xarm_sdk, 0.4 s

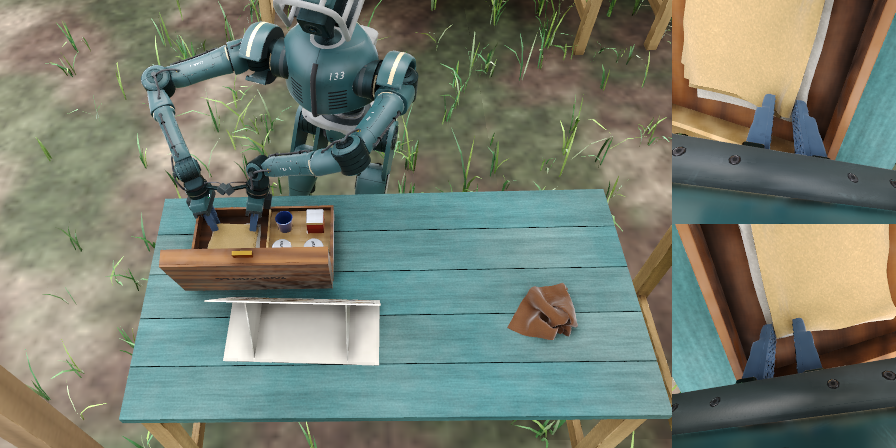R 493 -209 37, 16 29 -94, 90 35 26, 20. L 453 -96 37, 32 -9 -94, -90 -35 -28, 20. Base. Camera 1341 601 1558, -52 -25 -82, -37 93 -4
right.set_servo_cartesian([492.7, -209.0, 37.3, 164.7, -11.9, 114.8])
right.set_gripper_position(154)
left.set_servo_cartesian([452.5, -96.0, 37.4, -163.7, -11.1, -72.1])
left.set_gripper_position(158)
base.move(0.0, 0.0, 0.0)

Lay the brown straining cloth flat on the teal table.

right.set_servo_cartesian([485.8, -209.0, 85.4, 173.0, -12.2, 112.0])
left.set_servo_cartesian([446.0, -96.6, 64.0, -169.9, -11.6, -70.8])
base.move(-0.1, 0.0, 0.0)
